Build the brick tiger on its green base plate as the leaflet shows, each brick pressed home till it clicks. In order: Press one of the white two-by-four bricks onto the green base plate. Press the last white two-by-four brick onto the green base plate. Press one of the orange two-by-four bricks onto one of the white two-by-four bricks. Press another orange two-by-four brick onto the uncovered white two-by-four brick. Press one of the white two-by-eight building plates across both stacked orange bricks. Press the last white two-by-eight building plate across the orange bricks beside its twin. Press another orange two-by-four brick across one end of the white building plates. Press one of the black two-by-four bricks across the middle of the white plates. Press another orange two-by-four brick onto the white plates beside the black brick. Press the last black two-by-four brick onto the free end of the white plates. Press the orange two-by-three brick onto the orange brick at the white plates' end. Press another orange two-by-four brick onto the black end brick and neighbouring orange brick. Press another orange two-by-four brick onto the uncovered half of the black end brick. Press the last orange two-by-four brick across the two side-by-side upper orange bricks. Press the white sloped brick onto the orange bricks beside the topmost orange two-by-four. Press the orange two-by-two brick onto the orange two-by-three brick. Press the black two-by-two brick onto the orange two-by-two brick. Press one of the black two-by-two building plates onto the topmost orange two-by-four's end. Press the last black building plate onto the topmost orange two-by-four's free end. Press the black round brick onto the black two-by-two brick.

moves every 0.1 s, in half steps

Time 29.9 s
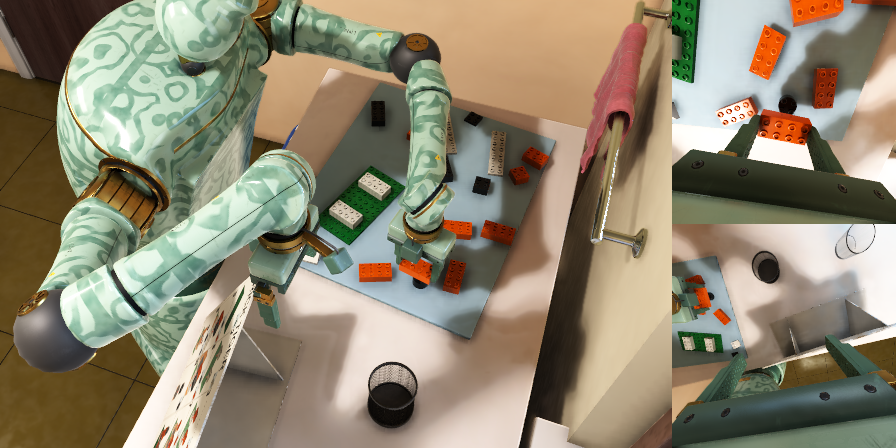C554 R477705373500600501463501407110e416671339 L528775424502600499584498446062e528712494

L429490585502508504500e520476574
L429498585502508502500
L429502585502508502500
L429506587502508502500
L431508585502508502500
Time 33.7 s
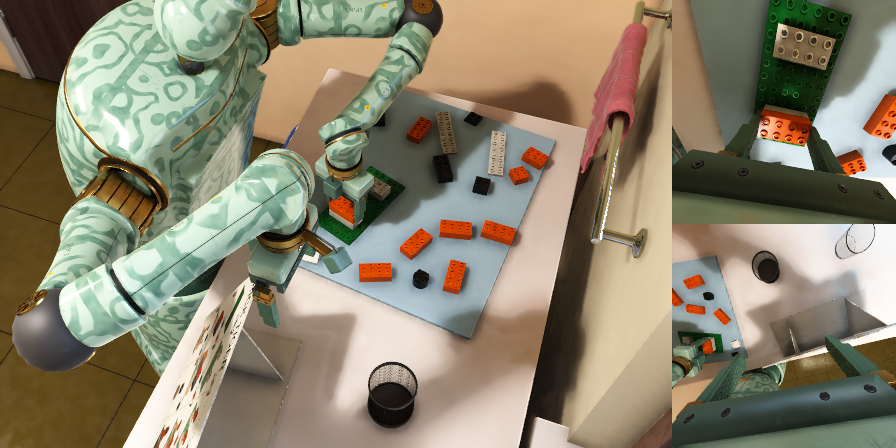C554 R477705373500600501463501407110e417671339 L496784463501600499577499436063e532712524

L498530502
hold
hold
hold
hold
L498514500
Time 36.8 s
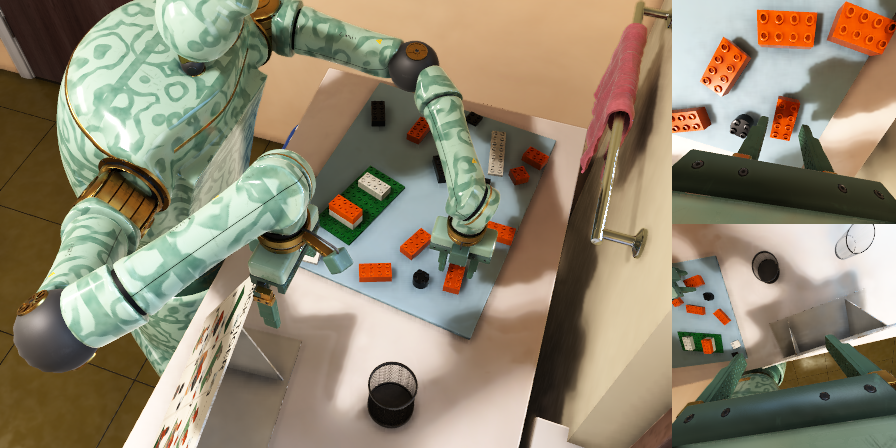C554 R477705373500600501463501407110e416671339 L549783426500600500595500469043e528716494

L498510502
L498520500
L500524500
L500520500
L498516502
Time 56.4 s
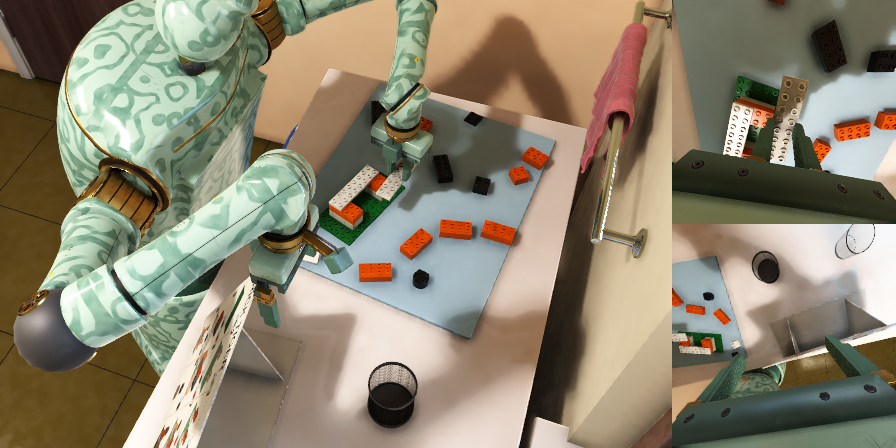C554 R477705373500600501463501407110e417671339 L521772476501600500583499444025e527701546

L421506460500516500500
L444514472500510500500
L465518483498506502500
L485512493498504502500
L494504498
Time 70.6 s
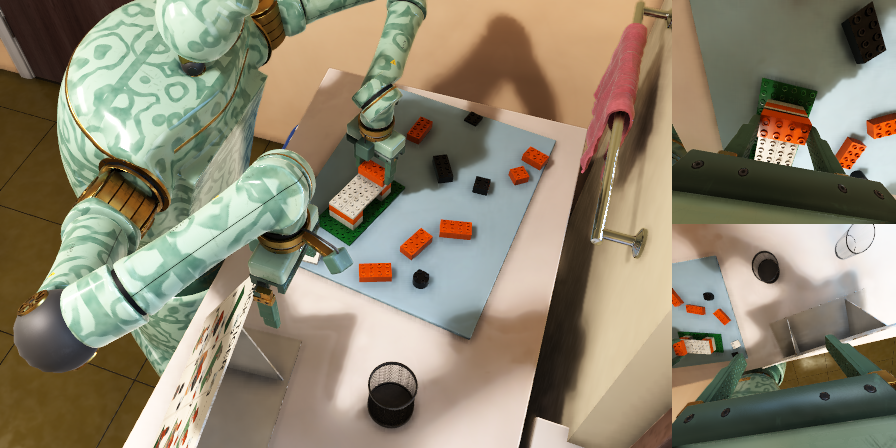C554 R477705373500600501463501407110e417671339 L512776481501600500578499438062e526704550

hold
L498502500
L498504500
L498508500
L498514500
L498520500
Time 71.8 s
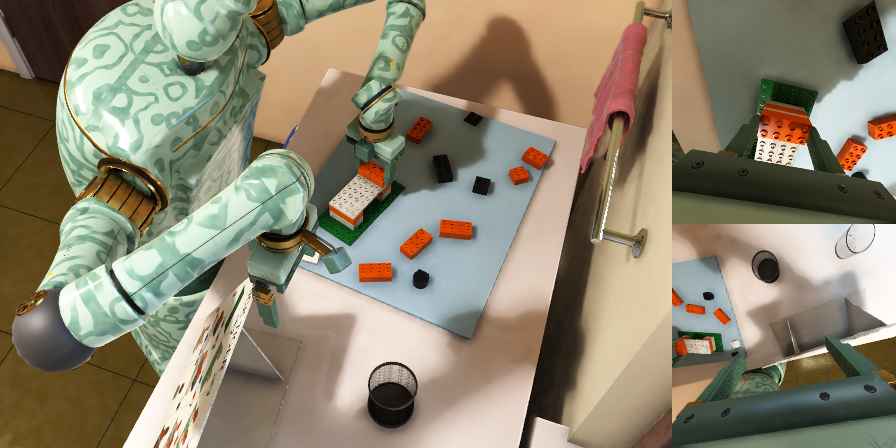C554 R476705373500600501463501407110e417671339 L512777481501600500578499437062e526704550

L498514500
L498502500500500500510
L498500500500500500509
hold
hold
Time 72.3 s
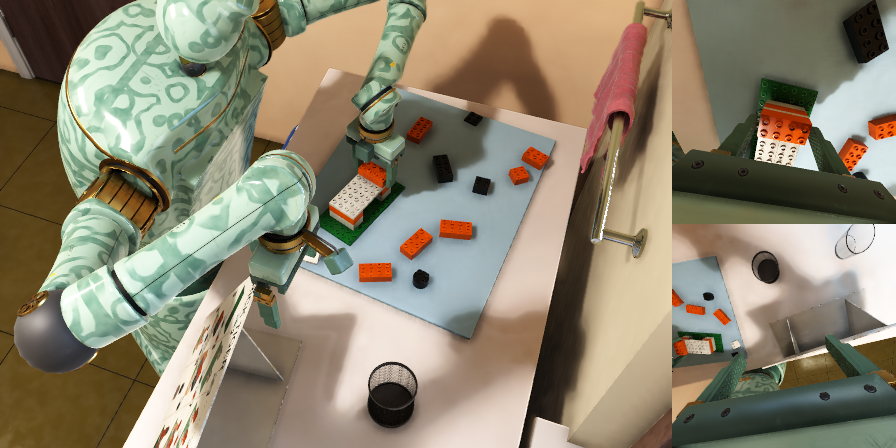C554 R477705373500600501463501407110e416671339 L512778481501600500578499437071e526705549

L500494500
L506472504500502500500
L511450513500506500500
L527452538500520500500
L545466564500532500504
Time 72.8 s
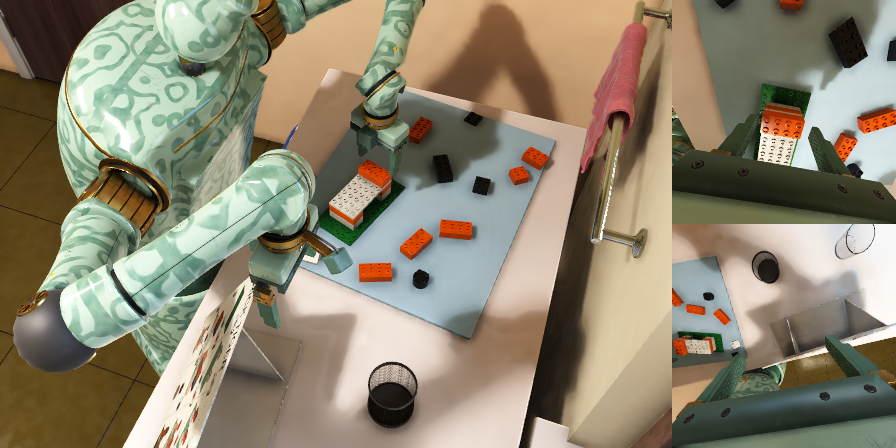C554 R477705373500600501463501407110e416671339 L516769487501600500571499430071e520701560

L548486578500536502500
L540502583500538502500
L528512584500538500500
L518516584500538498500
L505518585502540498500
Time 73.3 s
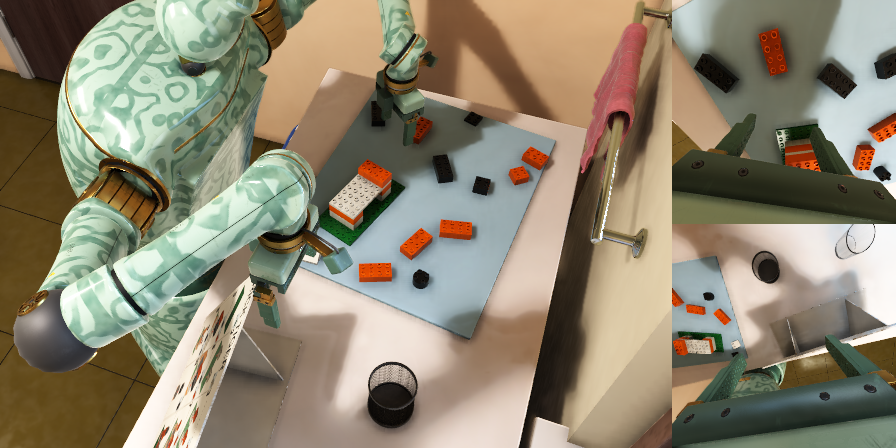C554 R477705373500600501463501407110e416671339 L524770507501600499546499411075e506706577

L495522586502540500500
L483526585500538500500
L473530584500538500500
L468532580500536500500
L464534571502532500500
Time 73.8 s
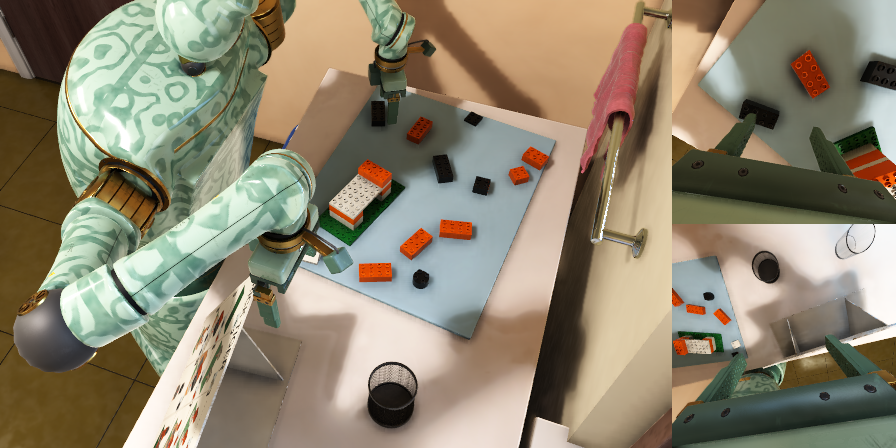C554 R477705373500600501463501407110e416671339 L520777530500600499512499401075e483710592

Re502500500 L470532550502524500500e438512521
L480528529500514500500
L491518511
hold
L500500500
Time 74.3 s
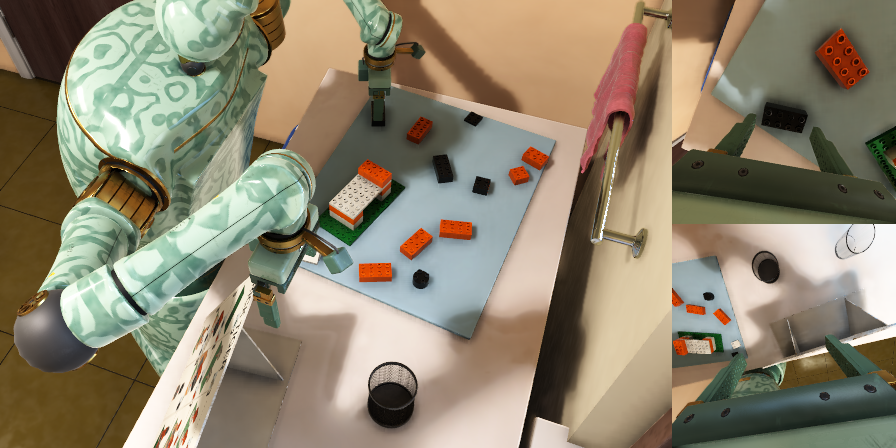C554 R477705373500600501463501407110e417671339 L515783538500600500500500400075e474712595

hold
L500500500
L500512500
L500522500500502500500
L500524500
L500522500
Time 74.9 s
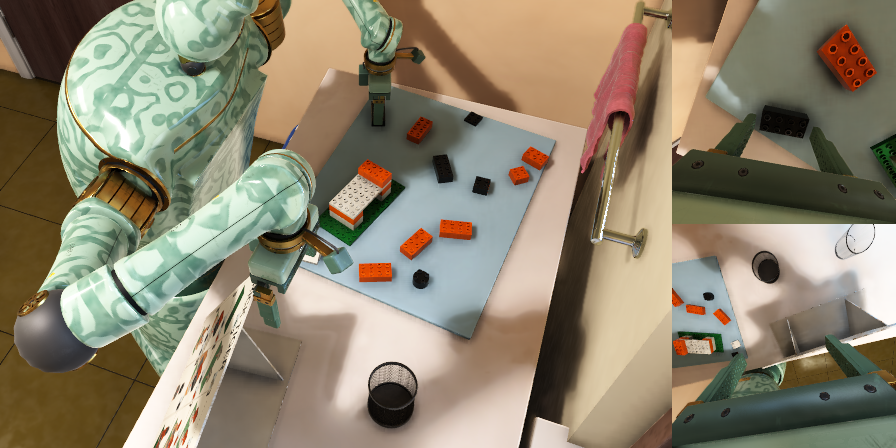C554 R477705373500600501463501407110e417671339 L515787538500600500499500400075e475712594

L498518500
L498512500
L500506500
hold
hold
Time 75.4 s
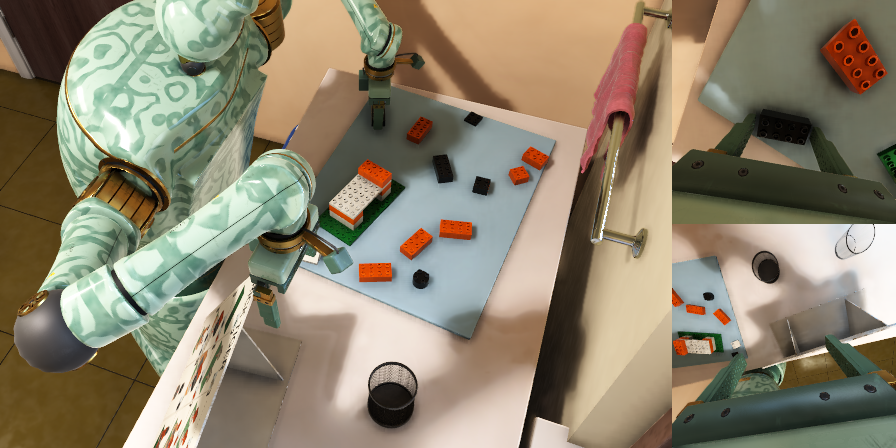C554 R477705373500600501463501407110e417671339 L515790537500600500499500400075e477712594

L500498502500500500460
L500500502500500500460
L500500500500500500460
L498500500500500500490
L500498496500498500490
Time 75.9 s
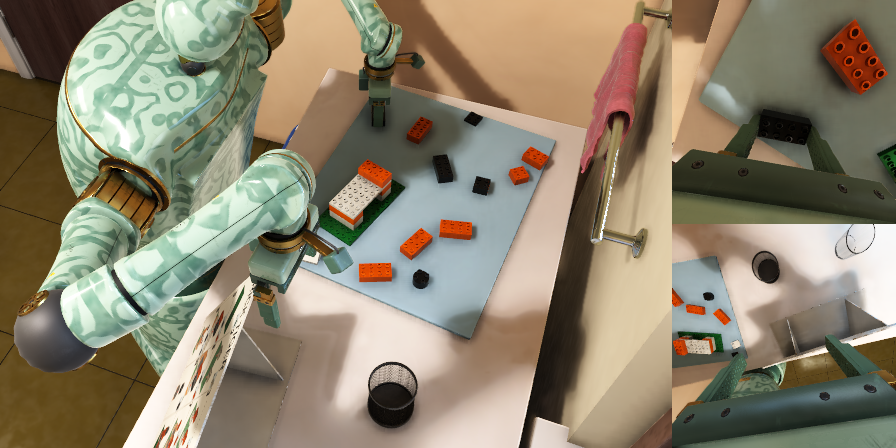C554 R477705373500600501463501407110e417671339 L515790538500600500499500400062e476712594

L510488479500492500490
L523476458500484500500
L533464434500476500500
L535456414500468500500
L529454406500464500500
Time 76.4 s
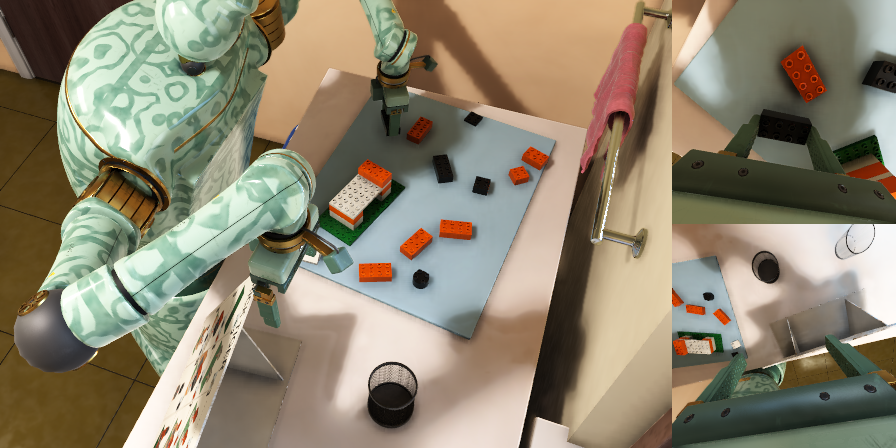C554 R477705373500600501463501407110e417671339 L522782521500600500520500402062e492710588

L520454403500462500500
L506456402500462500500e588470429
L493458403500462500500
L481460408500460498500
L469462409500460500500
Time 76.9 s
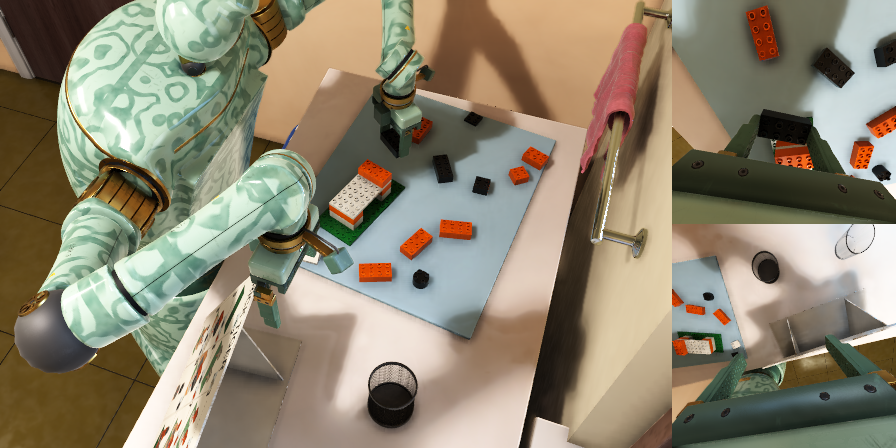C554 R477705373500600501463501407110e417671339 L522771495501600500554500416062e515703568

L455468410500462500500
L444476413500462500500
L438494425498464500500
L440512439498470500500
L461528463498482502500
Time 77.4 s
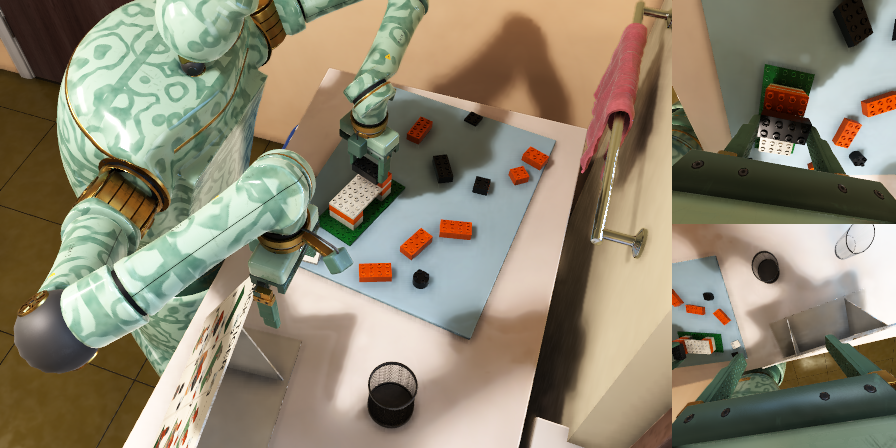C554 R477705373500600501463501407110e417671339 L507769475501600501577499436062e527695543

L481536485
L494526498e503512488
hold
hold
L500500502500498500500
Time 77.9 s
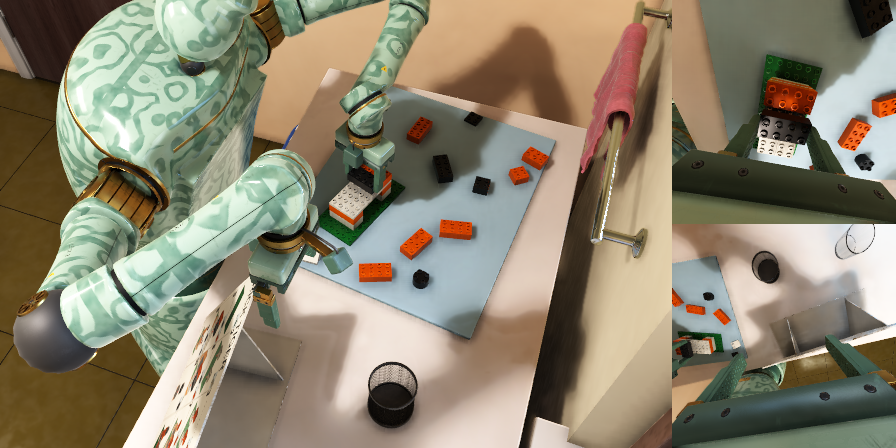C554 R477705373500600501463501407110e417671339 L506773474501600500578500437062e529697539

L500500502
hold
hold
L500508502
L502516506498500498500
L504514506
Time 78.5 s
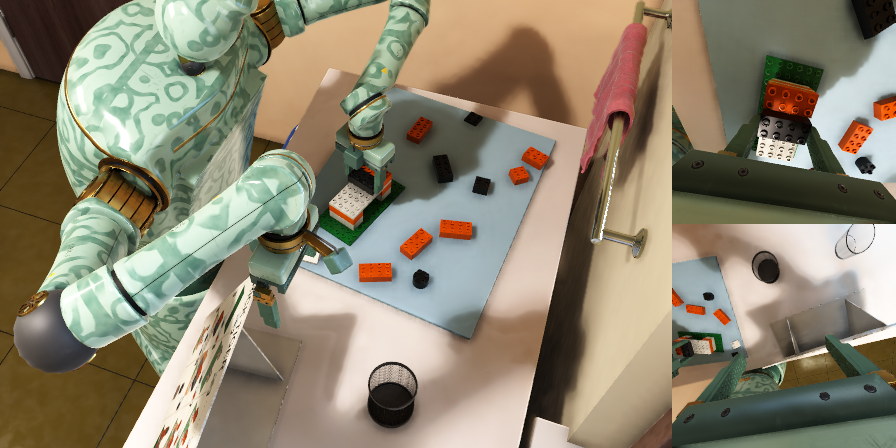C554 R477705373500600501463501407110e417671339 L506775475501600500578499437062e529698540

L502508504
L500504500
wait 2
L500500500
hold
L500500502
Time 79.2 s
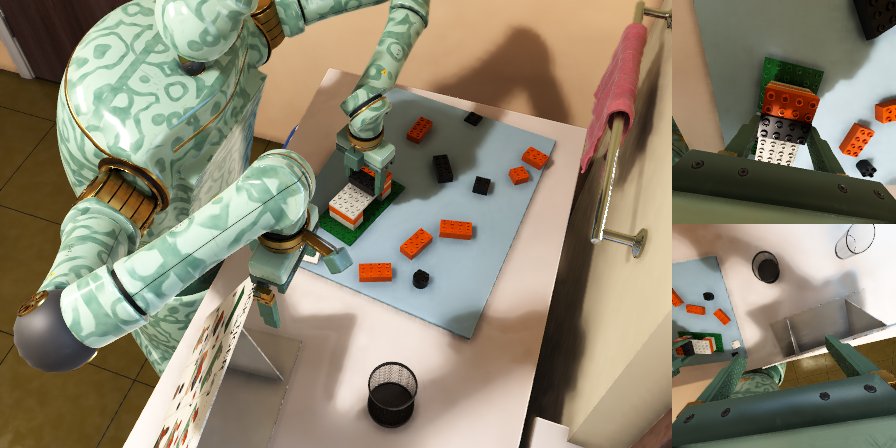C554 R477705373500600501463501407110e417671339 L507776475501600499578499437062e529699540

hold
L498502502
L498504500
L500508500
L500514500
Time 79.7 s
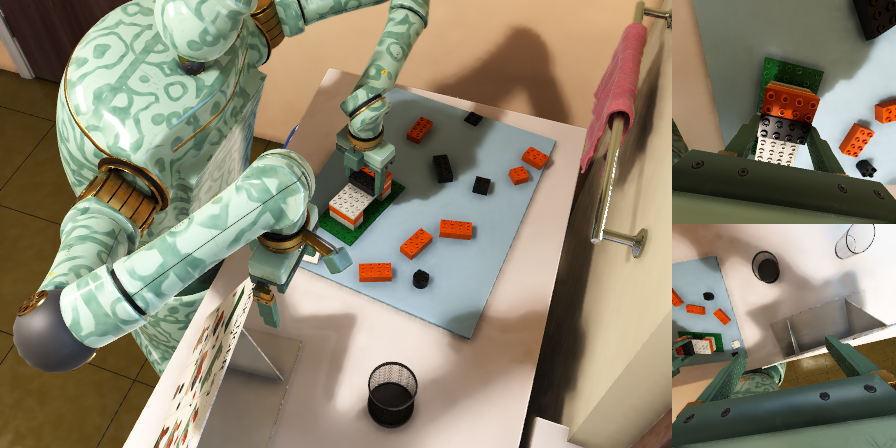C554 R477705373500600501463501407110e417671339 L507777475502600499578498437062e529700540

L500520500
L500526502
L500528502
L500528502
hold
hold
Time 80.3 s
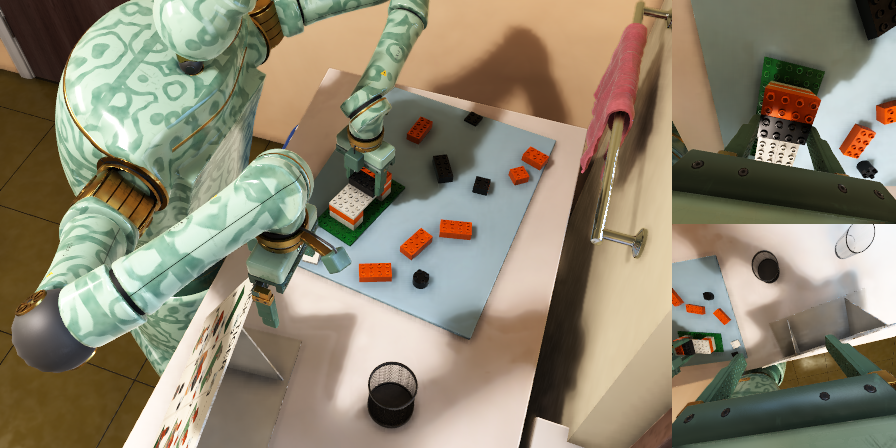C554 R476705373500600501463501407110e417671339 L507777475501600499578498437062e529700540

L500514500
L498502500500500500510
L498500500500500500509
hold
hold
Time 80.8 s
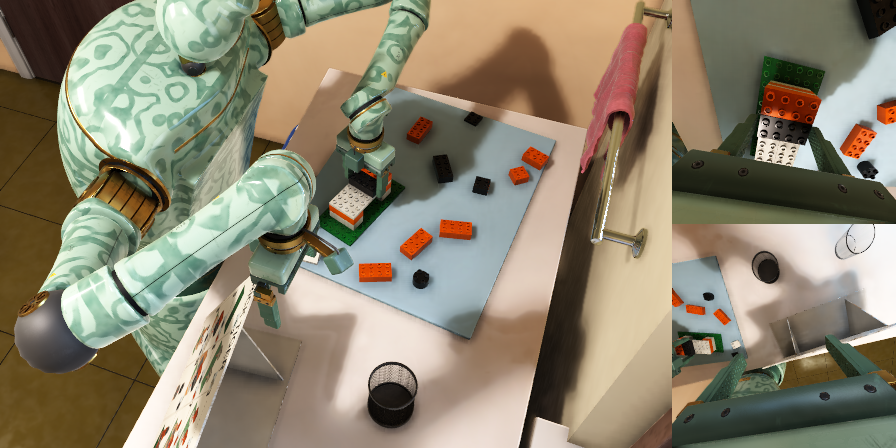C554 R477705373500600501463501407110e417671339 L507778475501600499578498437071e529700540

L500494500
L504476498
L510456495500498500500
L533454485500488500500
L560466473500478500504
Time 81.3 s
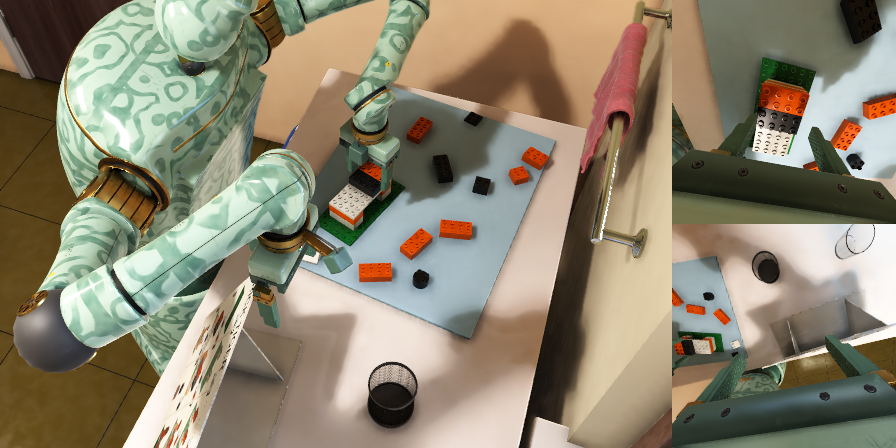C554 R477705373500600501463501407110e417671339 L510770473501600499580498440071e528695541

L579486464502472500500
L587506461502470500500
L587520461500470500500
L587528461500470500500
L587532461500470500500
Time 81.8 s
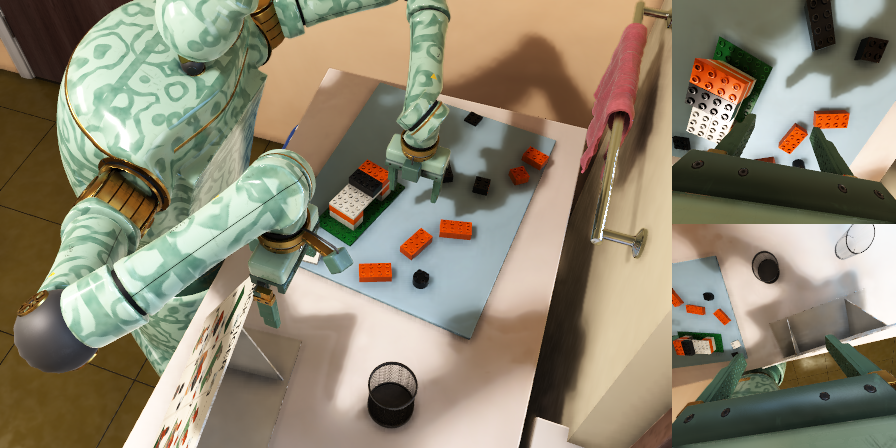C554 R477705373500600501463501407110e417671339 L533772463500600500593500464075e530697532

L583536462500472498500
L573538468500474498500
L562536473498478498500
L544532479498486498500
L525528488500492498500
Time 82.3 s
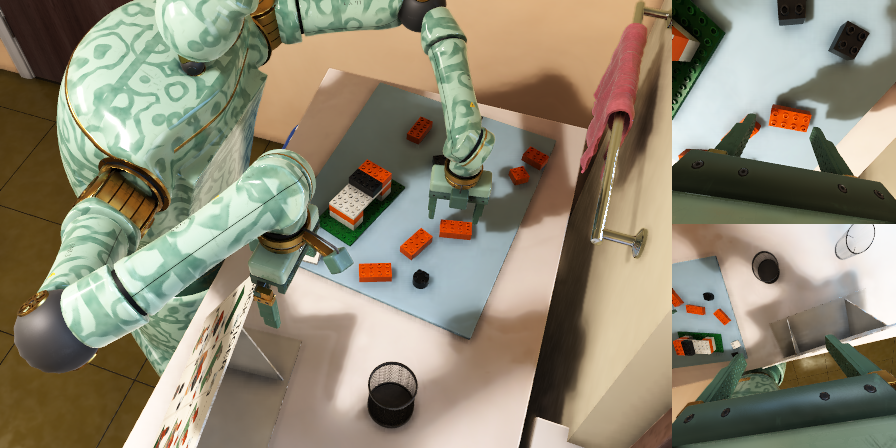C554 R477705373500600501463501407110e417671339 L551781455500600500599500485075e532704521

L510518495
hold
hold
hold
L500510500
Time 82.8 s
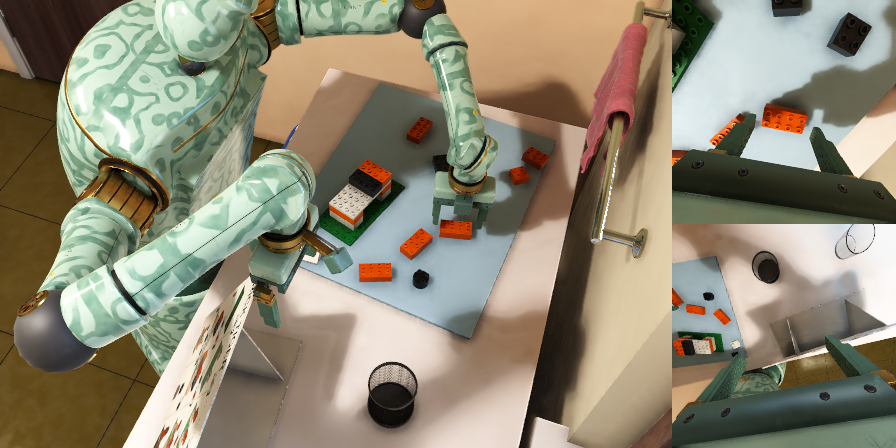C554 R477705373500600501463501407110e417671339 L553783454500600500599500486075e532706520

L500522500
L498524500
L498520500
L498518500
L500514500
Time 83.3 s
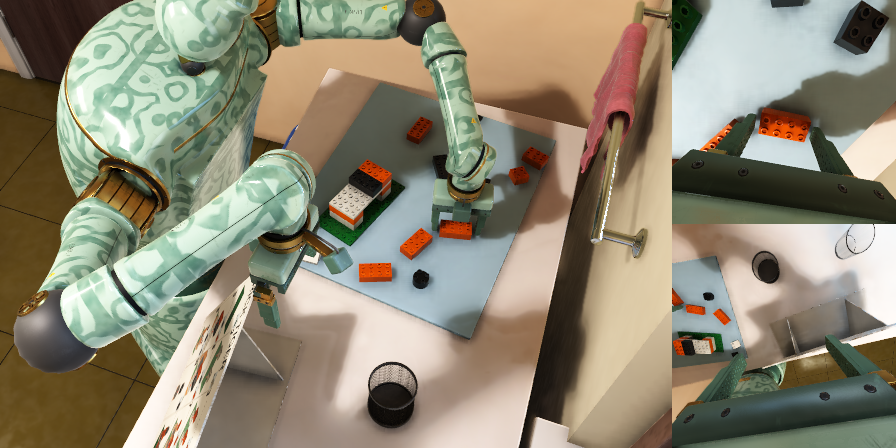C554 R477705373500600501463501407110e417671339 L553789454500600501599500486075e532710519

hold
hold
L498498500500500500460
L500500502500500500460
L500500502500500500460
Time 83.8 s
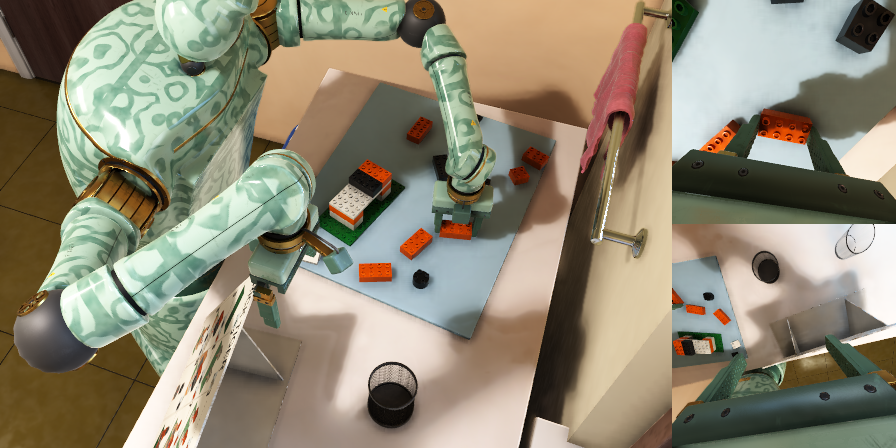C554 R477705373500600501463501407110e417671339 L553790454500600500599500486063e532710519

L500500502500498500490
L498496500500500500490
L492476501500502500490
L482452505500504500500e501466512
L457438513500512500500e498452528
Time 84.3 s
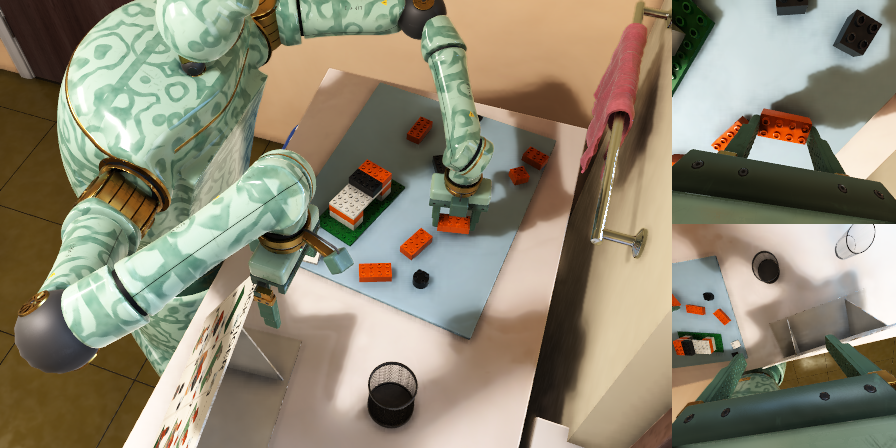C554 R477705373500600501463501407110e417671339 L550783455501600500599499484062e532707520

L430438521500522500500e495452536
L414444523500526502500
L406454525500528502500
L402460527502530502500
L400464528502530502500
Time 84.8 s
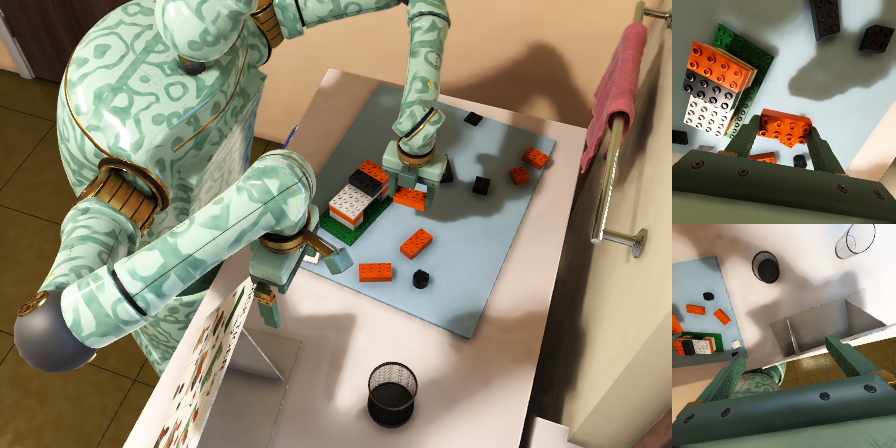C554 R477705373500600501463501407110e417671339 L526770461501600500592499460062e531696530

L398472528502530502500
L398480528502530500500
L406496525500528500500
L420514522500524502500
L449528514500516502500
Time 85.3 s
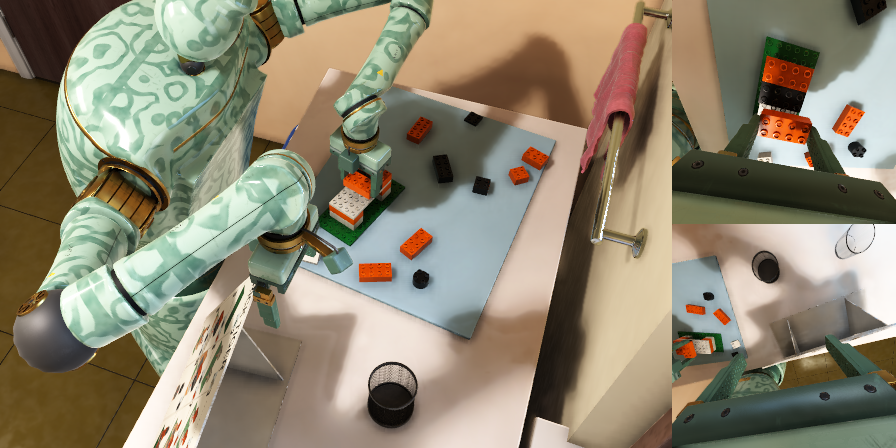C554 R477705373500600501463501407110e417671339 L503769467501600500579499439062e530693531

L475532506
L492522501
hold
hold
hold
L500508502502502500500
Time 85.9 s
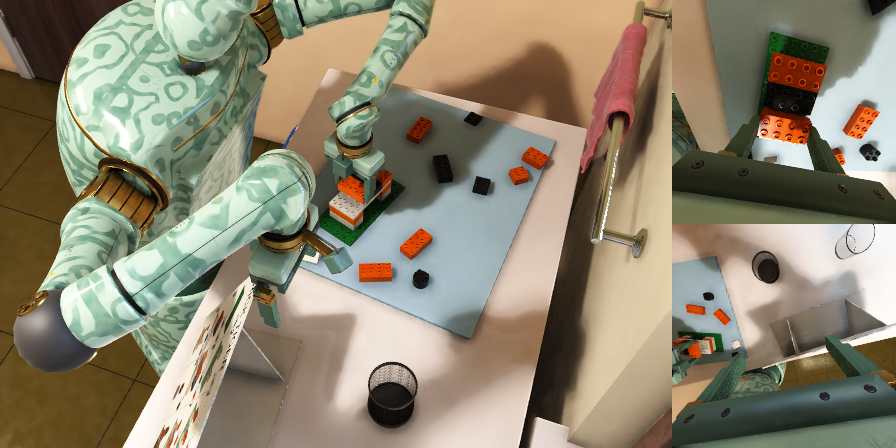C554 R477705373500600501463501407110e417671339 L501773468501600500578499438062e531696530

L502516504
L502514504
L500508504500500498500
L498504502
L498502500
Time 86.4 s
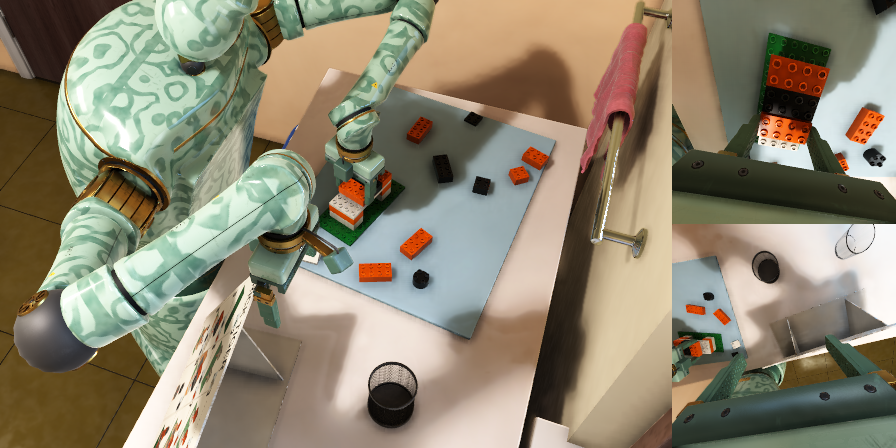C554 R477705373500600501463501407110e417671339 L501776468502600501578499437062e531698529

hold
L500500500
L502502500
L500502502
hold
hold
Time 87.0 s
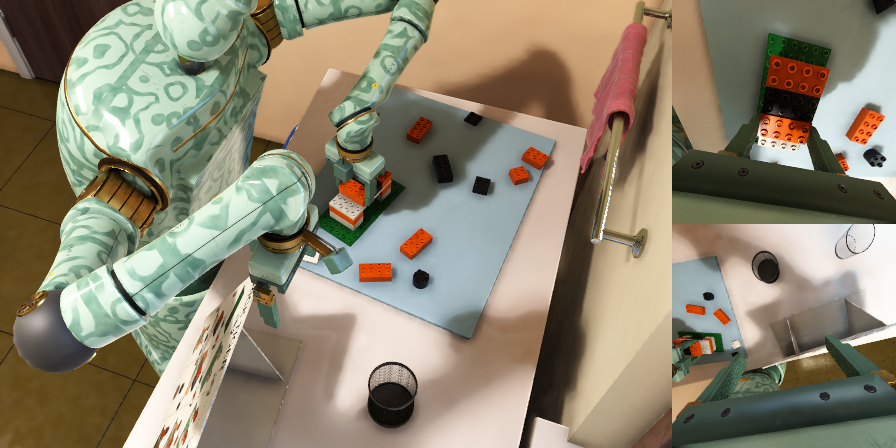C554 R477705373500600501463501407110e417671339 L501776468502600501578499437062e531698529

L498504500
L500508500
L500514500
L500520500
L500526500
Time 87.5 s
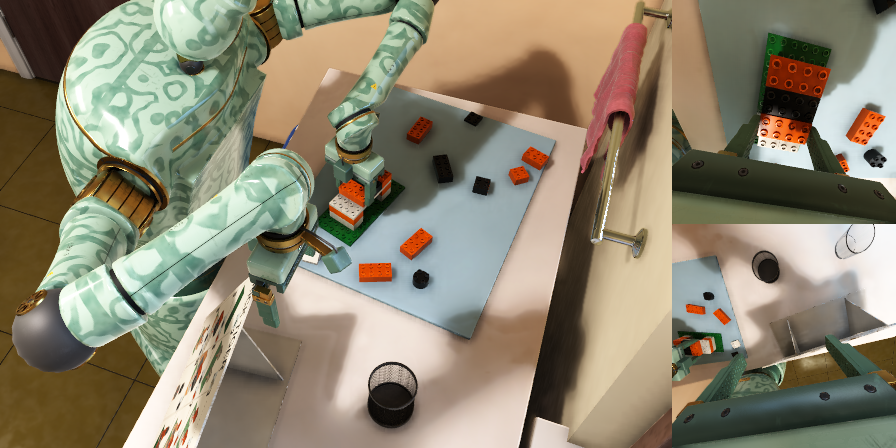C554 R477705373500600501463501407110e417671339 L501777468502600501578499437063e531699529

L500530500
hold
hold
hold
L500514500
L498502500500500500510
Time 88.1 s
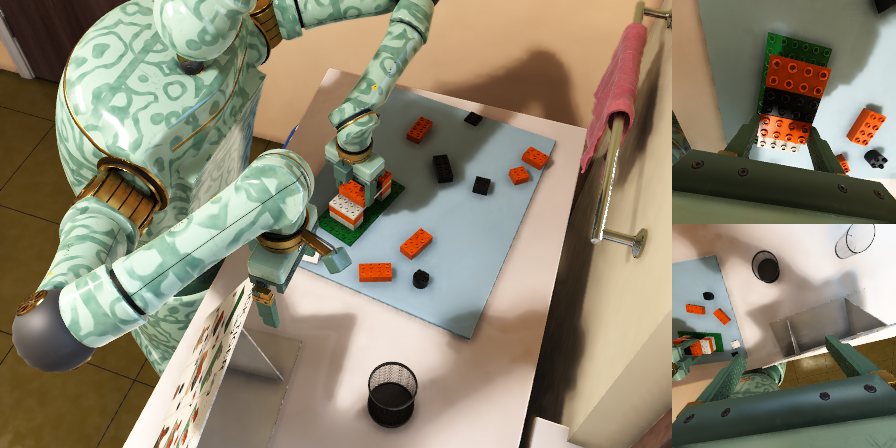C554 R477705373500600501463501407110e417671339 L501777468502600501578499437062e531699529

L498500500500500500509
hold
hold
L502492500
L506472502500502500500
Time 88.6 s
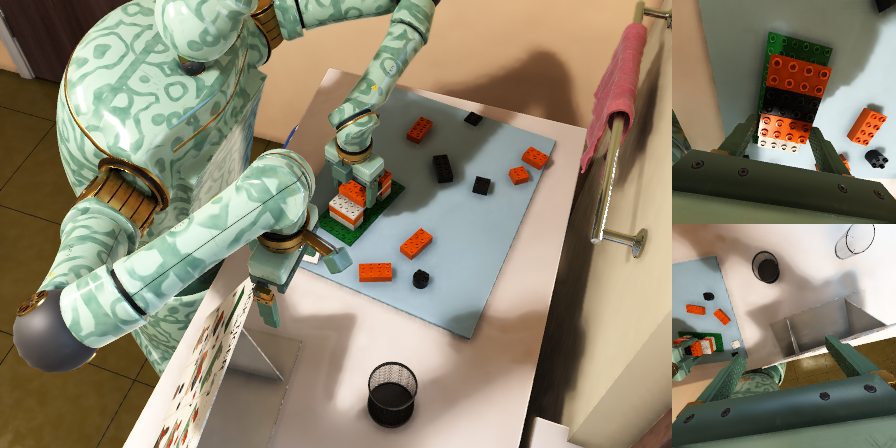C554 R477705373500600501463501407110e417671339 L501777468502600501578499437071e531699529

L513452507500506500500
L538454523500518500500
L567468537500530502504
L583492547500538502500
L585508547500538500500
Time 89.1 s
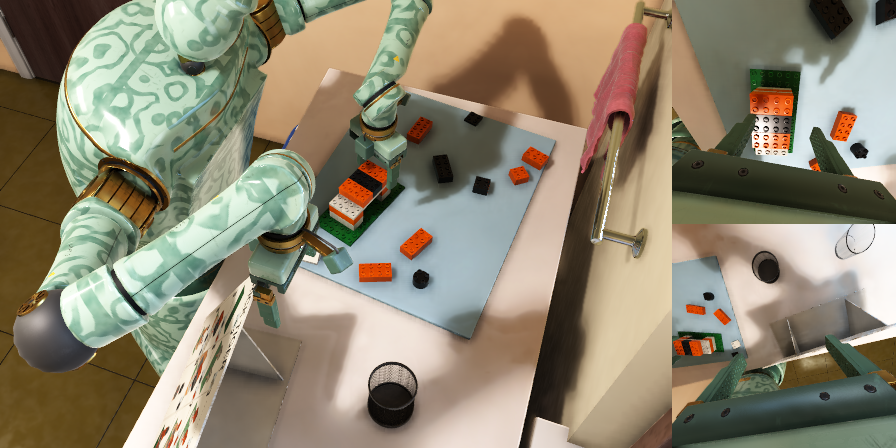C554 R477705373500600501463501407110e417671339 L515768475501600500563500423075e527696544

L585518547500538500500
L585524549500538500500
L585530549500540500500
L585534547500540500500
L579536544500536498500
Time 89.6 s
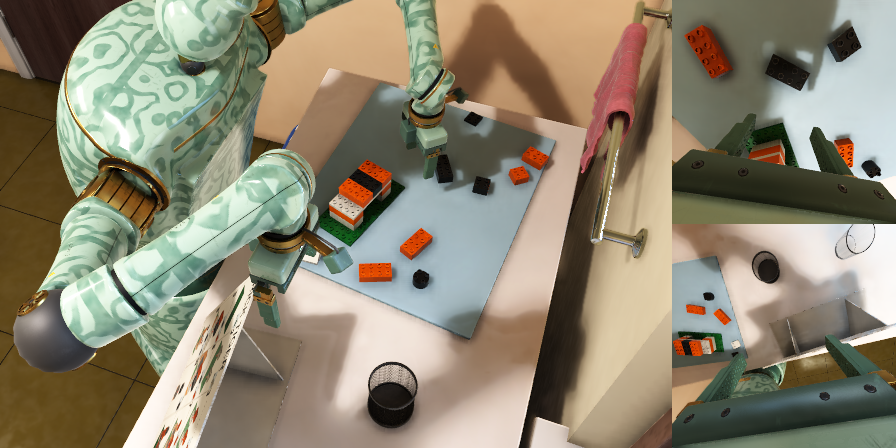C554 R477705373500600501463501407110e417671339 L537775488499600500532500405075e522705557

L571536540498532498500
L552534528500524498500
L533530517500514498500
L513518507500506498500
hold
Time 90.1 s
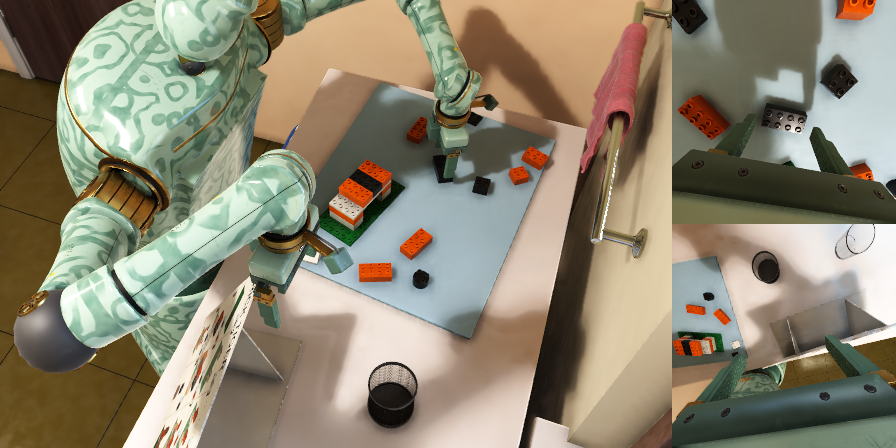C554 R477705373500600501463501407110e417671339 L550783495500600500514500401075e521710559

hold
L500498500500500500500
hold
hold
L496512498
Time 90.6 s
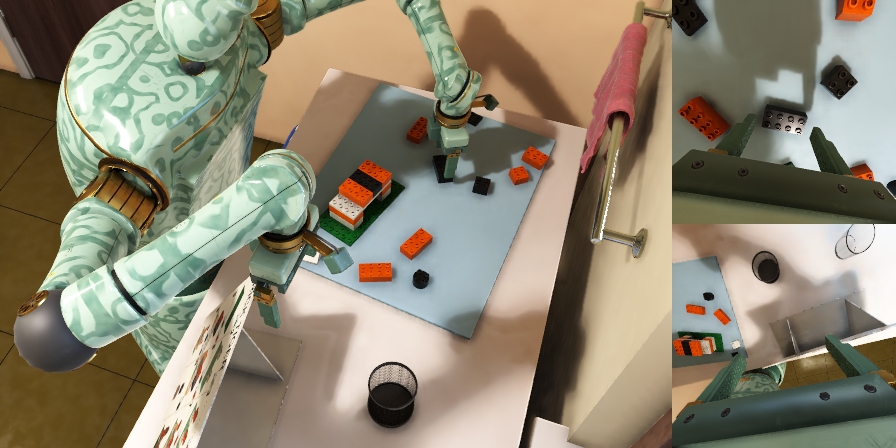C554 R477705373500600501463501407110e417671339 L550783495500600500514500401075e521710559

L496524498
L496526500500502500500
L498520500
L498516500
L500514500e502500496
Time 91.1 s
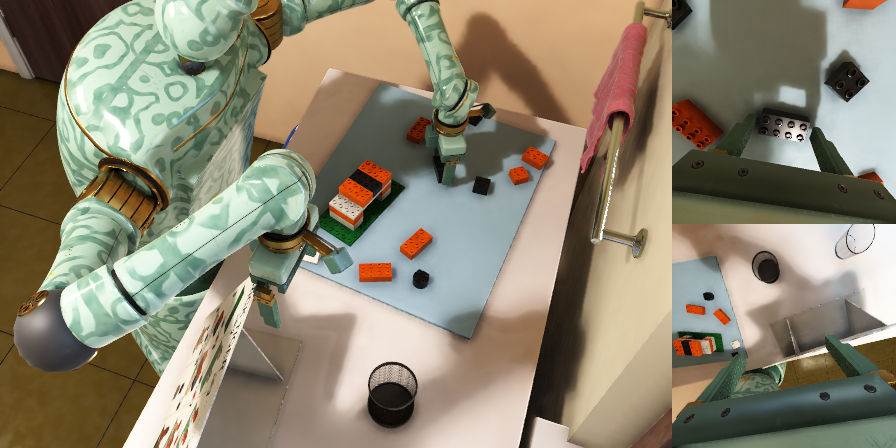C554 R477705373500600501463501407110e417671339 L549789495500600500513500401075e522713558

hold
L500500500
hold
L498500502500500500460
L498500500500500500460
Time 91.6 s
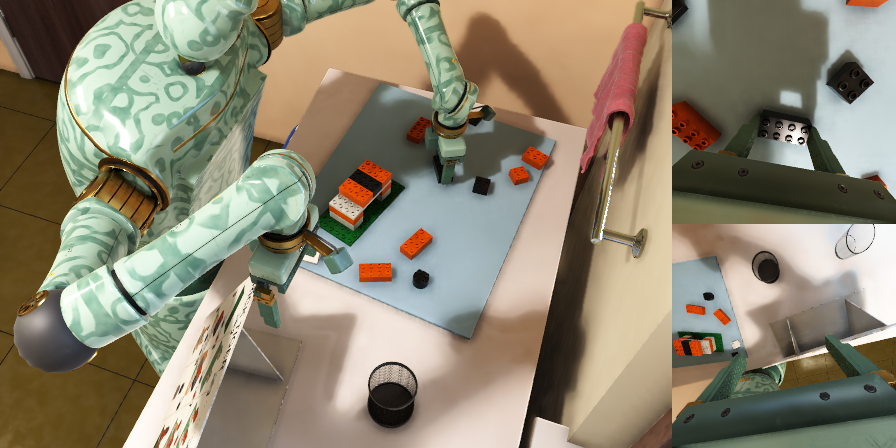C554 R477705373500600501463501407110e417671339 L549790495500600500513500401063e522713558

L498498500500500500460
L500498500500500500490
L500486500500498500490
L498462500500498500490
L487438493500494500500
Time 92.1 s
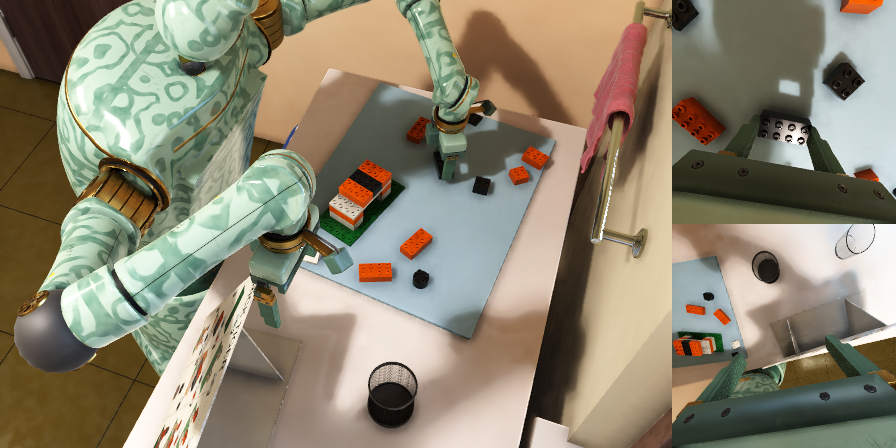C554 R477705373500600501463501407110e417671339 L549785495500600500514500401062e522711559

L467422479500488500500
L446424466500480500500
L427440454500470502500
L416460447500466502500
L410472445500464500500e519464457
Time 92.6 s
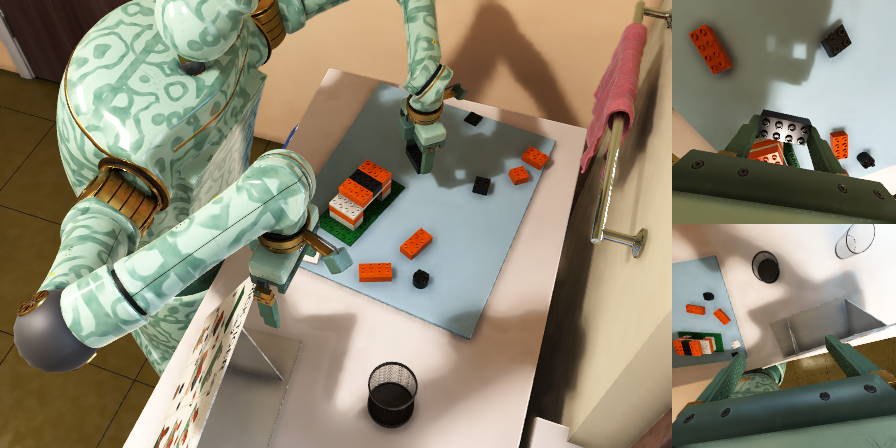C554 R477705373500600501463501407110e417671339 L532769484501600500537499407062e523702556

L408482445500462500500e522466446
L408488445500462502500e521468431
L408494443500464502500
L408500443500464502500
L412508447500464502500
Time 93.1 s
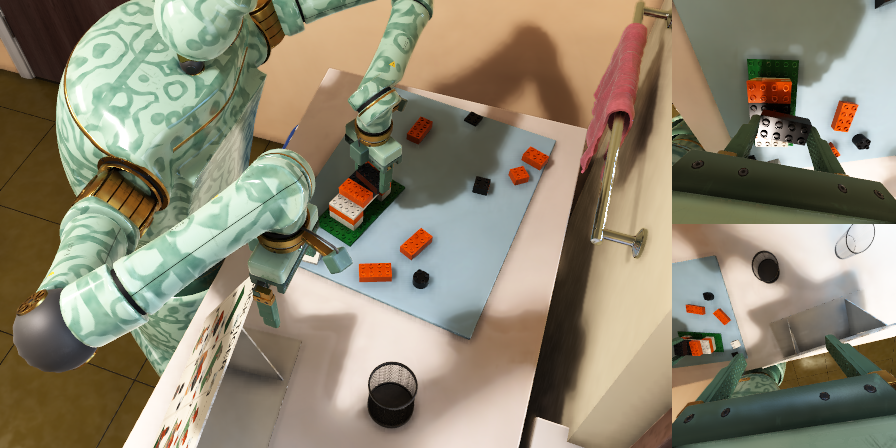C554 R477705373500600501463501407110e417671339 L508767469501600500567500426062e529694537

L419514452500468500500
L437520461500474500500
L462526475498484502500
L483524489
L492512497500498500500
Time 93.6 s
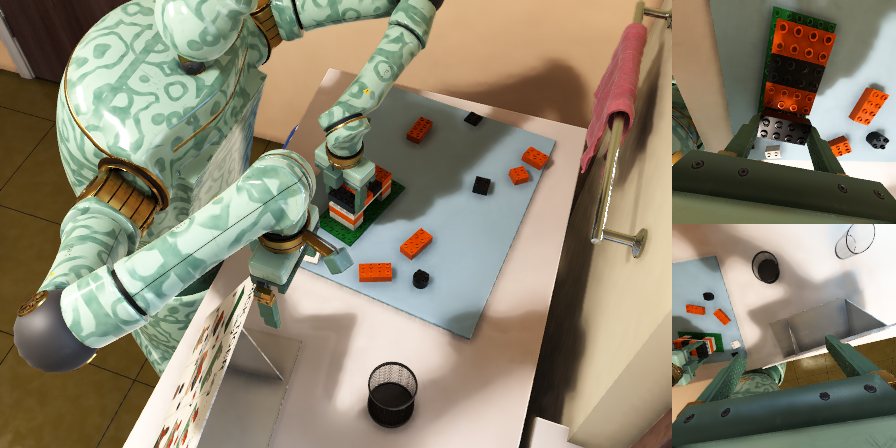C554 R477705373500600501463501407110e417671339 L496773461500600500578500438062e531694520

hold
hold
hold
L502508504498500500500
L504516506
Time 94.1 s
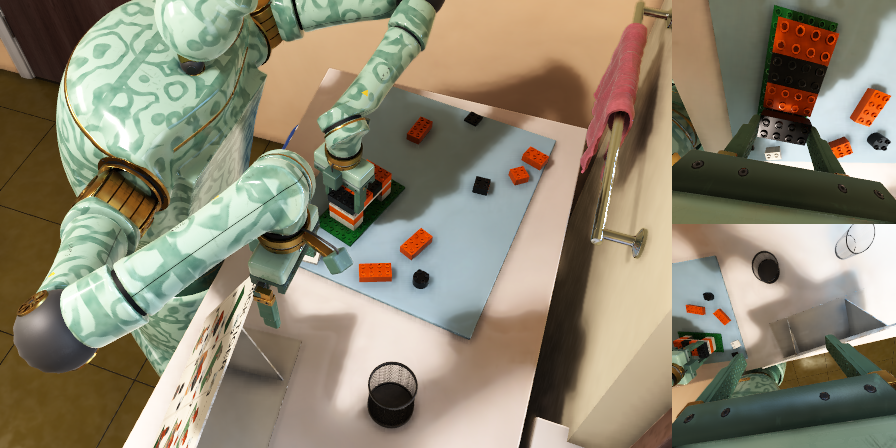C554 R477705373500600501463501407110e417671339 L496774462501600500578499438062e531694519

L504516506
L502508504
L500504500
hold
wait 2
L500500502
